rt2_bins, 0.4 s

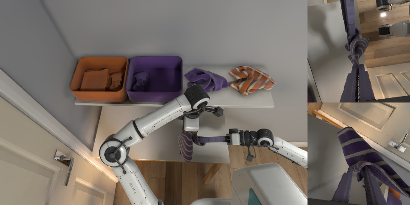R 423 71 972, 9 92 -39, -36 39 85, 25. L 406 162 1124, 0 9 -100, -100 1 0, 3. Base. Camera 61 202 1923, 51 11 -86, 6 -99 -8

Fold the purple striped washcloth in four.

0 128 128 128 128 128 128 230 128 128 128 128 128 128 245 128 128 128
